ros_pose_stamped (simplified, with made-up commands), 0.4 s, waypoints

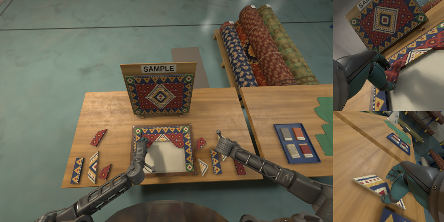R 270 -400 838, 0 0 -100, 3 -100 0, 56, tips 15 11 124, 24 82 125, 7 82 126, -10 40 66. L 272 138 850, 20 1 -98, -98 -5 -20, 45, tips 15 -17 125, 23 -76 125, 7 -76 125, -11 -43 56. Base. Head 0 69. Camera 216 0 1628, 36 0 -93, 0 -100 0
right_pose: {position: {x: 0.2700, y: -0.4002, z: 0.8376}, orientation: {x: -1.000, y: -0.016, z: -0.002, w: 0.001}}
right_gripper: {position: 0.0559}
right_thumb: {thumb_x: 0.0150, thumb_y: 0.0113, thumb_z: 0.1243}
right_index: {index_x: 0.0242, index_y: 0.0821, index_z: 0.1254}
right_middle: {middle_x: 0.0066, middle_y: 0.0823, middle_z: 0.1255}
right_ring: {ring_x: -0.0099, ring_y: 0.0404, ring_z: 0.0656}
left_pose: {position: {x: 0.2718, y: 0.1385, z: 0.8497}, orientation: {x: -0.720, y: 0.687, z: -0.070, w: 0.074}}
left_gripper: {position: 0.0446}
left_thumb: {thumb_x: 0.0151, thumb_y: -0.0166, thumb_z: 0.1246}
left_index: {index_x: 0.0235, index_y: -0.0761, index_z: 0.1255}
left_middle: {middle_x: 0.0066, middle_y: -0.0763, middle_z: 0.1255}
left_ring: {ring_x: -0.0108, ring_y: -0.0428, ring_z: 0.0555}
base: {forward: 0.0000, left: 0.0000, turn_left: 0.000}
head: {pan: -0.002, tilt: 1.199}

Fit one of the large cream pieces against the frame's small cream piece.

right_pose: {position: {x: 0.2700, y: -0.4002, z: 0.8196}, orientation: {x: -1.000, y: -0.016, z: -0.001, w: 0.001}}
right_gripper: {position: 0.0563}
right_thumb: {thumb_x: 0.0150, thumb_y: 0.0110, thumb_z: 0.1244}
right_index: {index_x: 0.0242, index_y: 0.0823, index_z: 0.1254}
right_middle: {middle_x: 0.0065, middle_y: 0.0825, middle_z: 0.1256}
right_ring: {ring_x: -0.0100, ring_y: 0.0407, ring_z: 0.0659}
left_pose: {position: {x: 0.2718, y: 0.1385, z: 0.8337}, orientation: {x: -0.720, y: 0.686, z: -0.067, w: 0.080}}
left_gripper: {position: 0.0296}
left_thumb: {thumb_x: 0.0160, thumb_y: -0.0309, thumb_z: 0.1225}
left_index: {index_x: 0.0228, index_y: -0.0683, index_z: 0.1243}
left_middle: {middle_x: 0.0063, middle_y: -0.0692, middle_z: 0.1240}
left_ring: {ring_x: -0.0103, ring_y: -0.0424, ring_z: 0.0559}
base: {forward: -0.0001, left: 0.0002, turn_left: -0.001}
